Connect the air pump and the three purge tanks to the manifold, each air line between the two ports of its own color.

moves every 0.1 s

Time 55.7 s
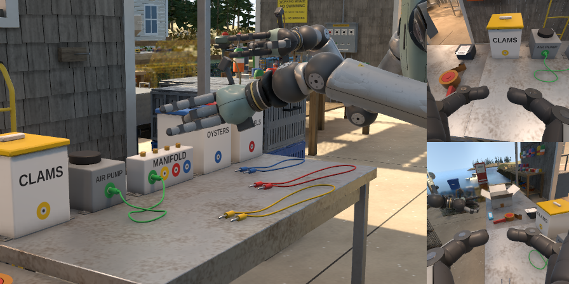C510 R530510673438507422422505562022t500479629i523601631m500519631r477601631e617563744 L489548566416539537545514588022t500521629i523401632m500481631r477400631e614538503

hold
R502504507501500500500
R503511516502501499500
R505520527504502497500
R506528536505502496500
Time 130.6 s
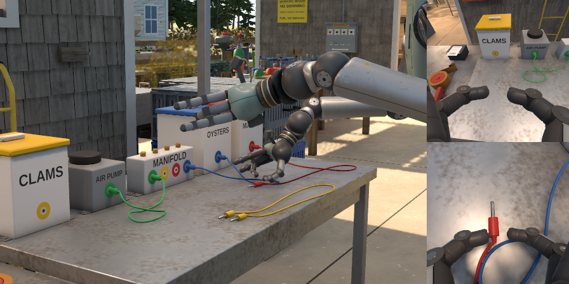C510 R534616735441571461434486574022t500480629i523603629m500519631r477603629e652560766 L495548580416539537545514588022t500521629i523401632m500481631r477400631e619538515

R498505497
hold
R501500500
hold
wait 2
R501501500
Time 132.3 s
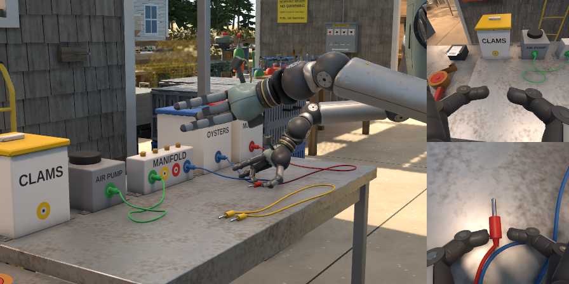C510 R534620734441571461434486574021t500480629i523603629m500519631r477603629e651562764 L495548580416539537545514588022t500521629i523401632m500481631r477400631e619538515

hold
hold
hold
R501500500
hold
hold
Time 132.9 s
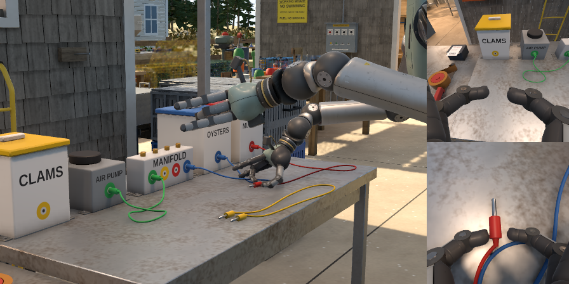C510 R534620734441571461434486574021t500480629i523603629m500519631r477603629e651562764 L495548580416539537545514588022t500521629i523401632m500481631r477400631e619538515

R501501500t500503500m500496499
Rt500504500m500495500
R502502500m500495500
Rt500504500m500495500
R501502501m500495500
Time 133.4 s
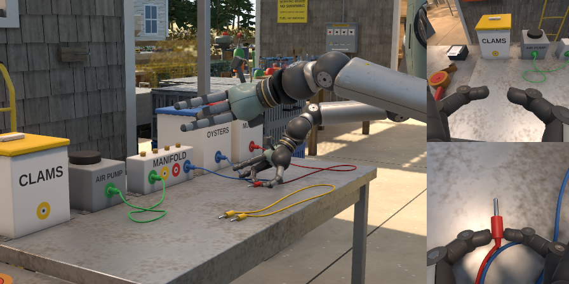C510 R534620734441571461434486574013t500484629i523603629m500514631r477603629e651562764 L495548579416539537545514588022t500521629i523401632m500481631r477400631e619538515

Rt500498500m500499499
R501503501t500504497i500497502m500490494r500497503
Rt500510494i500494505m500481488r500495504
R501500501t500515492i500494505m500476484r500494505
R501495501i500494505r500494505
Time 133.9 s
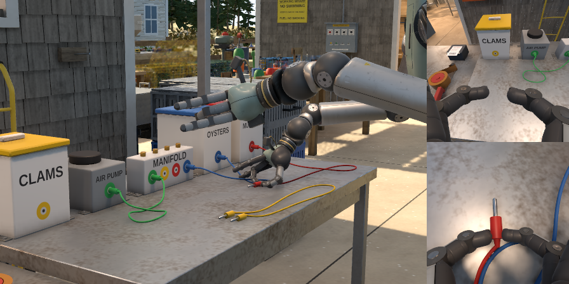C510 R534620735441571461434486574010t500484628i523598633m500512630r477599632e651562764 L495548579416539537545514588022t500521629i523401632m500481631r477400631e619538515

R501486500i500494505r500494505
R501476500500501501500i500493505m500478485r500494505
R498470499500503501500t500510495i500493505m500483490r500493505
R495468498500505500500t500507497i500493504m500488493r500493504
R487470497500512500500i500493504r500493504
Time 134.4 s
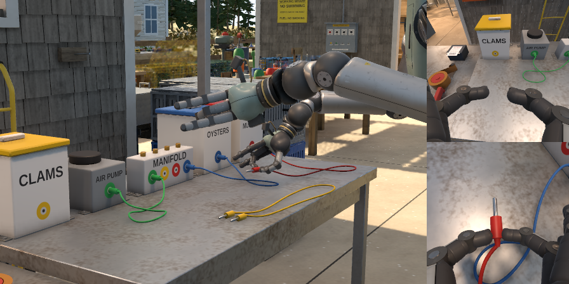C510 R532606734438571465439486578010t500484629i523588640m500512631r477589639e651560767 L495548580416539537545514588022t500521629i523401632m500481631r477400631e619538515

R479474495500518500500i500493504r500493504
R474478493500522500500i500493504r500493504
R470478493500525500500t500508496i500494503m500486492r500493504
R470479493500526500500r500494503
R469479492500527500500r500495502
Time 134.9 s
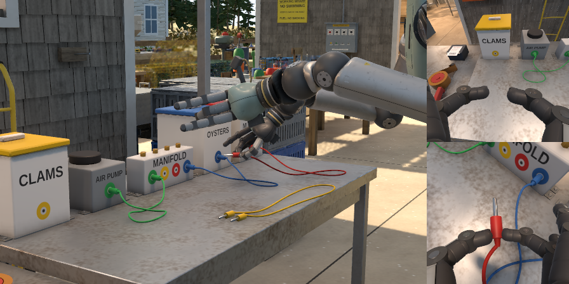C510 R516595731430571494479487597010t500484629i523580644m500512631r477580644e640566758 L495548580416539537545514588022t500521629i523401632m500481631r477400631e619538515

R470485493500526500500t500509495i500498501m500484491e466509477
R469492493500527500500t500508496i500498501m500486492e464501484
R470502493501526499500t500509495m500484491e462491494
R471509493501526499500t500511494m500482489
R471513495501526500500t500512492m500480486
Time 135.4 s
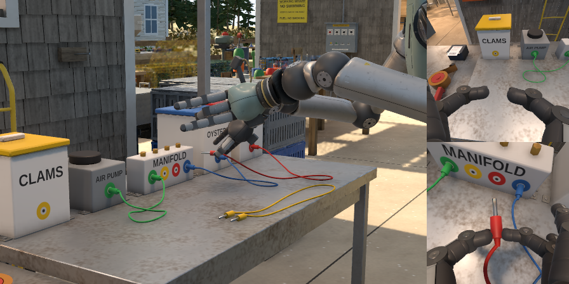C510 R499595727437572528527487595010t500484629i523578645m500512631r477578645e620565750 L495548579416539537545514588022t500521629i523401632m500481631r477400631e619538515

R471513496501525500500t500514491m500478484
R472510500501520500500t500515490m500476482
R475507503500514501500
R483504505500508501500
R491502505
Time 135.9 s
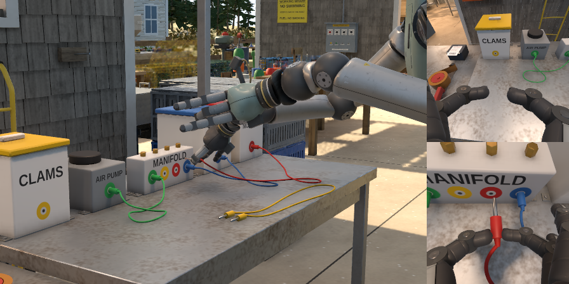C510 R487599728447572545553486584010t500484629i523578645m500512631r477578645e600557742 L495548579416539537545514588022t500521629i523401632m500481631r477400631e619538515

R496500504t500514491m500478484
Rt500510494i500498500m500483489r500498501
R501499500t500507496i500498501m500488493
Ri500499500r500499501
R501500501t500508495i500501500m500486491r500501500
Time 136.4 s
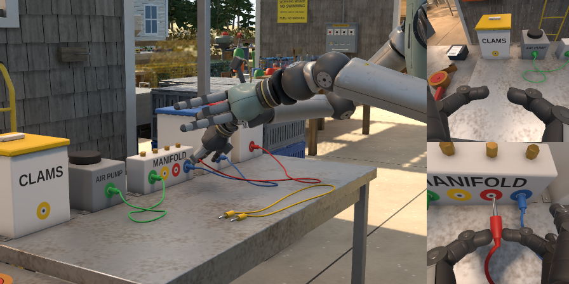C510 R486599728447572545552486584010t500484629i523576646m500512631r477576646e599557741 L495548579416539537545514588022t500521629i523401632m500481631r477400631e619538515

R500504501500501500500t500510494i500501499m500483489
R499509501t500511494
R496516500499501500500m500482489
R494520502499502499500e493503485
R492516503e492503484
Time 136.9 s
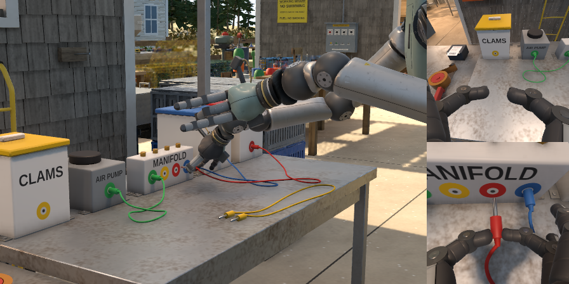C510 R483607728449573546554486583010t500484629i523577645m500512631r477577646e597557738 L495548579416539537545514588022t500521629i523401632m500481631r477400631e619538515

R492509505500501500500e493500487
R491503507
R491500508
R492499507
R493499506
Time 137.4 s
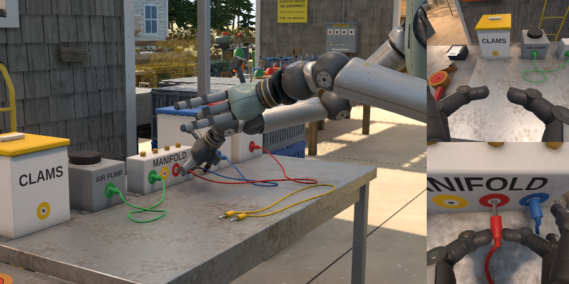C510 R478609732449573546555486583010t500485629i523577645m500512631r477577646e594556733 L495548579416539537545514588022t500521629i523401632m500481631r477400631e619538515

R494499506
R496499505
R495498505t500513492m500478485
R494499505t500515490i500501500m500476482
R495499505t500518488m500473479
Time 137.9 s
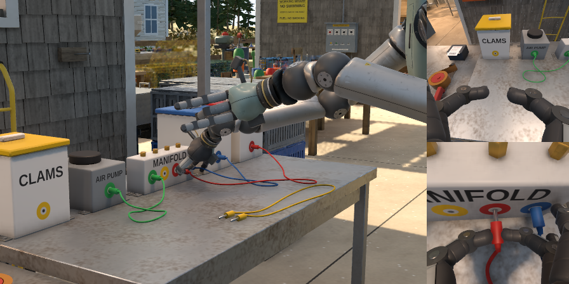C510 R475609733449573546554486583010t500485629i523578645m500512631r477577646e592555732 L495548579416539537545514588022t500521629i523401632m500481631r477400631e619538515

R497499504t500519487m500470476
Rt500521485m500468473
Rt500522484m500467471
Rt500522483
hold
Rt500521484i500499501m500468473
R501501502t500518487i500497501m500472478r500498500
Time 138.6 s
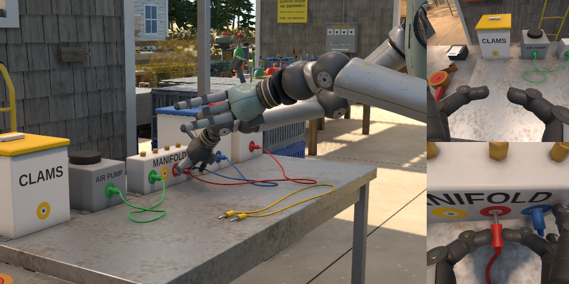C510 R475609733449573546554486583009t500485629i523578645m500512631r477577646e591555731 L495548579416539537545514588022t500521629i523401632m500481631r477400631e619538515

R502502502t500515490i500495502m500477484r500497501
R502503502t500511493m500482489r500496501
R502503501t500508495i500496502m500487493r500496501
R504503500t500506497i500498501m500491495r500499500
R506504499t500505497i500501500m500492496r500502500
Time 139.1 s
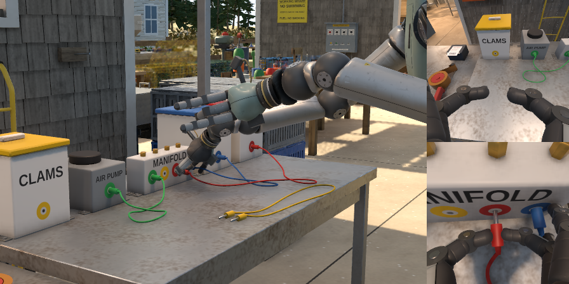C510 R475610733448572546555487583009t500484629i523574647m500512631r477573647e592555732 L495548579416539537546514588022t500521629i523401632m500481631r477400631e619538515

R507504497t500504498i500503498m500494497r500505499
R509504496t500503498i500506497r500506498
R510503495i500508496m500495497r500507496
R510503495i500509496r500508495
R509503495i500509496m500496498r500509495
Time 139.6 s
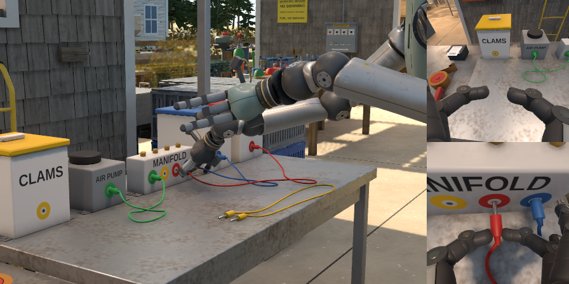C510 R478610732449572546555486583010t500484629i523583643m500512631r477582642e594556733 L495548579416539537545514588022t500521629i523401632m500481631r477400631e619538515

R508502496t500502499i500508496r500508496
R506502498i500506496r500507496
Ri500505497r500505497
Ri500504497r500504497
Ri500504498r500504498
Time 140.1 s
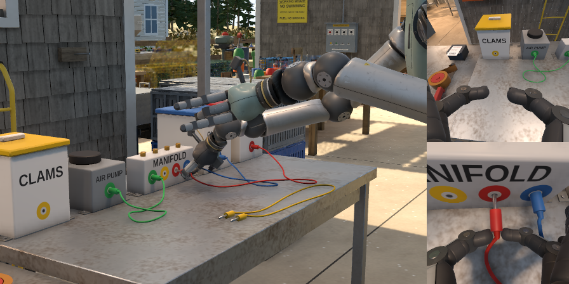C510 R480611731449572546555486583010t500485629i523592638m500512631r477591638e595557733 L495548579416539537545514588022t500521629i523401632m500481631r477400631e619538515

R502498500i500503498m500495497r500504498
R501497500500502500500t500506497i500500499m500490494r500501500
R501496501500504500500t500509495i500501499m500484490r500497502
R500495501500504500500t500511494i500499500m500482488
R500495501500504500500i500501500r500495503
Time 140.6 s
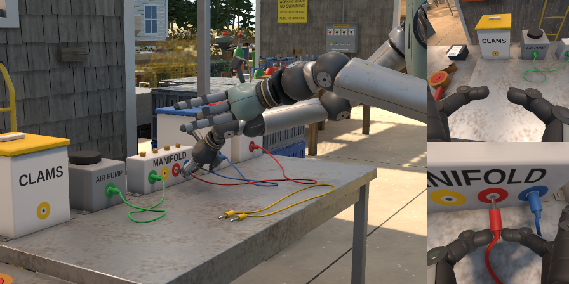C510 R480610731451573548559486580009t500484629i523590639m500511631r477591638e594557732 L495548579416539537545514588022t500521629i523401632m500481631r477400631e619538515

R498496503500503500500i500499500m500482488r500494504
R497497504r500493504
R496498505t500513493i500498501m500480487r500493504
R494498507t500515491i500494503m500477484r500496502
R494498507t500517489i500493504m500474480r500496502
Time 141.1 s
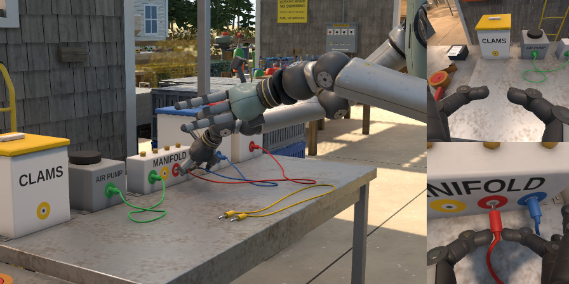C510 R478609732452573549560486579009t500485629i523586641m500512632r477583643e591555730 L495548579416539537545514588022t500521629i523401632m500481631r477400631e619538515

R495498505t500519487m500471476r500496502
Rt500520485i500494503m500468473
R497498505t500522484m500466470r500497501
hold
Ri500497501r500498501
R498498504t500517489i500499500m500472479r500499500
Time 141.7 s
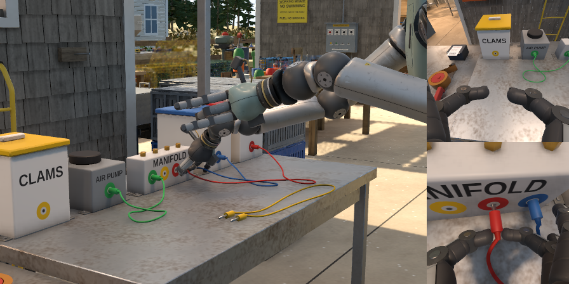C510 R477609732452573549560486579009t500485629i523578645m500512632r477578645e591555730 L495548579416539537545514588022t500521629i523401632m500481631r477400631e619538515

R499498503t500506496m500489494r500501500
R501498502t500499500i500502499m500499500r500501500
R502498501m500501500
Rt500499500
R503499500t500498500m500502500
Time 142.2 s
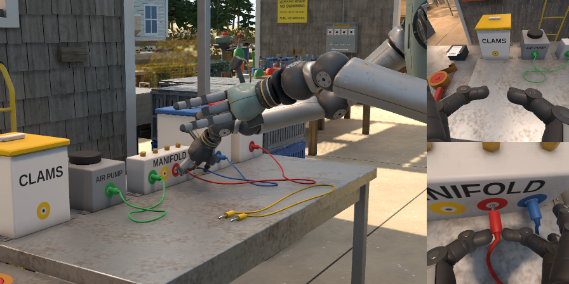C510 R477609732452573549560486579011t500484629i523579644m500512632r477579645e591555730 L495548580416539537545514588022t500521629i523401632m500481631r477400631e619538515

R505501499t500496500m500504500
R506502498t500497500i500507497m500505500r500506496
R505501499t500499500i500512493m500503499r500512493
R503501500i500514492r500514492
R502500500i500513491r500513491
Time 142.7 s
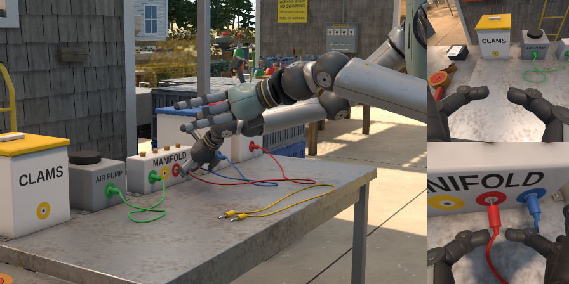C510 R479610731452573549560486579017t500481629i523591638m500516631r477592638e592556731 L495548579416539537546514588022t500521629i523401632m500481631r477400631e619538515

Ri500511492r500512491
Rt500501500i500509493
Rr500507494
Ri500504497m500499500
Rt500504500m500496500
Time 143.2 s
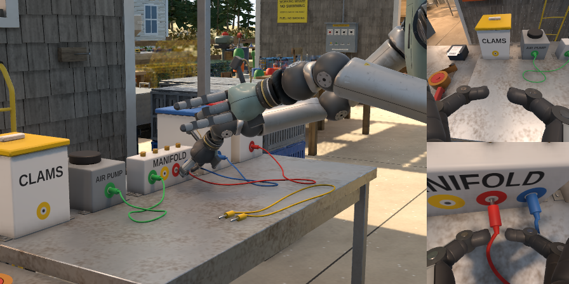C510 R479610731452573549560486579017t500482629i523603629m500516631r477602630e592556731 L495548579416539537545514588022t500521629i523401632m500481631r477400631e619538515

R503499500t500505500m500495500
Rm500495500
Rt500505499m500495500
R501499501t500505499m500495500
R500499502t500505499m500495500
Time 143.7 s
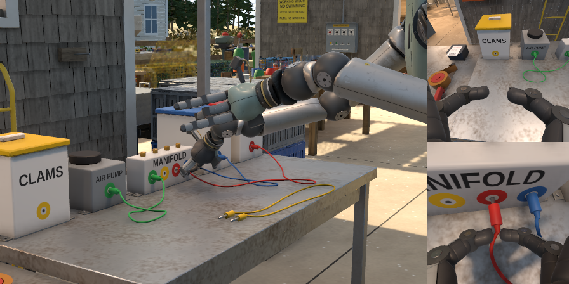C510 R479610731452573549560486579006t500486630i523602630m500509631r477602629e593556731 L495548579416539537545514588022t500521629i523401632m500481631r477400631e619538515

R498499504t500500499m500497500
R494499507t500504497i500499500m500494496r500499501
R491499509i500499501m500493496r500497503
R489499511i500498501e490491497
R486499513m500493497r500496503
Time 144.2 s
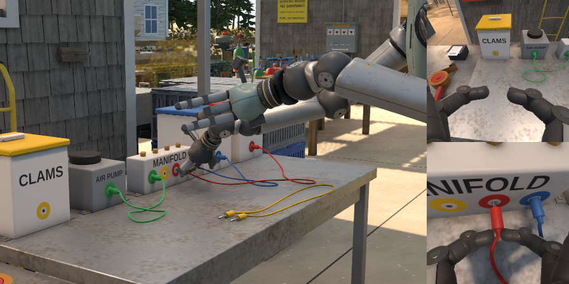C510 R477610732452572549559485579006t500487627i523599632m500510631r477600631e591555729 L495548579416539537545514588022t500521629i523401632m500481631r477400631e619538515

R485498515r500497503
R490499511i500498502
R492498511
R494498510r500500499
R498498507
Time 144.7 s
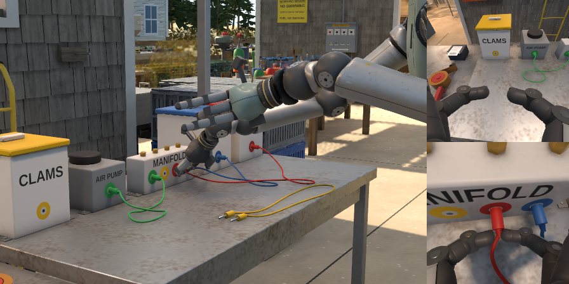C510 R475610733452573549559486579006t500487627i523597634m500511630r477597634e589553728 L495548579416539537545514588022t500521629i523401632m500481631r477400631e619538515

R501498505i500501499
R504499503
R505499502
Ri500499500
R503499501i500498501m500493497
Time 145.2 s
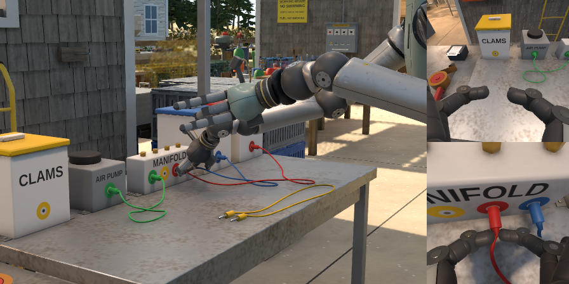C510 R476610733452573549560486579004t500487628i523597633m500508631r477594636e590554730 L495548580416539537546514588022t500521629i523401632m500481631r477400631e619538515

Rt500504499i500498502m500493496
Rt500505498i500498501m500492495r500504497
Rt500503498i500499501m500495496
R501500501t500499499i500502498m500502498
Rt500494501i500507495m500509500r500504496
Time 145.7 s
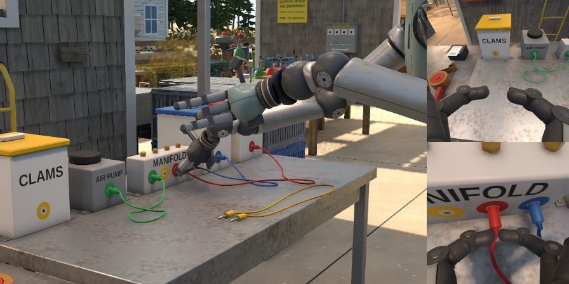C510 R476610733452573550560486579005t500486628i523597634m500509630r477598634e590554730 L495548579416539537545514588022t500521629i523401632m500481631r477400631e619538515

R501499501t500493501i500507495m500511500r500504496
R502497501t500493501m500510501
R504494499t500494501m500505501r500505495
R507488497m500502500
R510482496t500499500i500502498
